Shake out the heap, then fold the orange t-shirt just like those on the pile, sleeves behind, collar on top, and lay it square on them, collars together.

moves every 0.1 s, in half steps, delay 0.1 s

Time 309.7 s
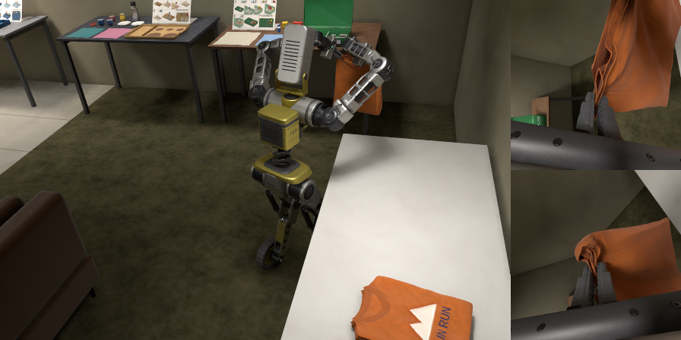C535 R633729798565564541456575451007e621699708 L597729830565565540456575450007e496713833

hold
L498498501
hold
hold
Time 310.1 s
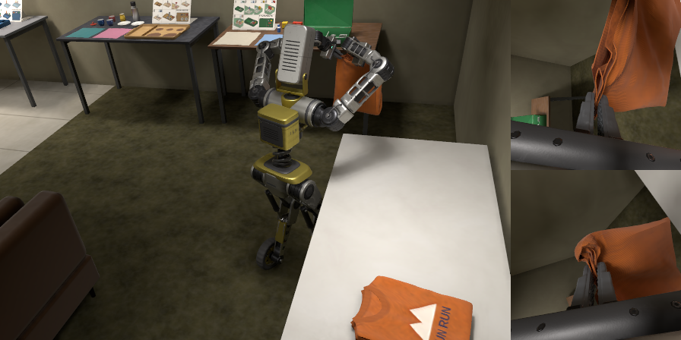C535 R633729798565564541456575451007e621699708 L597729830564565540456575450007e496713833

L500500500
hold
hold
hold
hold
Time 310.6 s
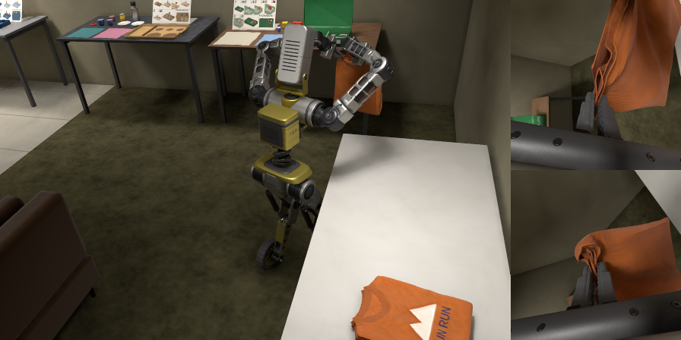C535 R633729798565564541456575451007e621699708 L597729830564565540456575450007e496713833

hold
R500500500500502500500
hold
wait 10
B498500500
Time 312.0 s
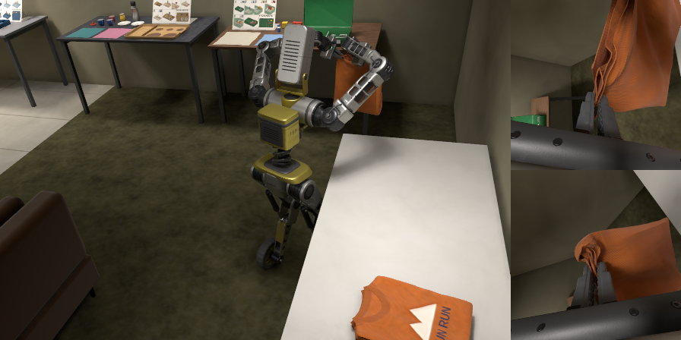C535 R633729798565565540455575451007e620699708 L597729830564565540456575450007e496713833

B493500500
B486500500
B479500500
L497498499502500499500 B473500500
